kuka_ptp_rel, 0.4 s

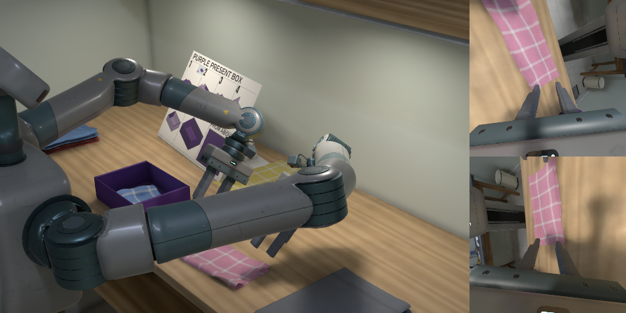R joints 96 26 -106 75 -45 101 -28, 554 -144 863, -65 14 -75, 72 -20 -66, 41. L joints 101 17 -113 78 -43 96 -47, 528 78 861, -64 0 -77, -76 18 63, 41. Torso joints 568. Base. Camera -379 -1306 1754, 54 73 -41, 80 -60 -3

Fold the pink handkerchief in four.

R: PTP_REL {A1 3.41, A2 2.14, A3 -2.68, A4 5.54, A5 -0.69, A6 -6.41, A7 10.95}
R: GRIP(43.7)
L: PTP_REL {A1 2.78, A2 0.57, A3 0.90, A4 9.52, A5 -5.28, A6 -4.54, A7 -3.49}
L: GRIP(43.7)
SET_torso({t1 -1.3})
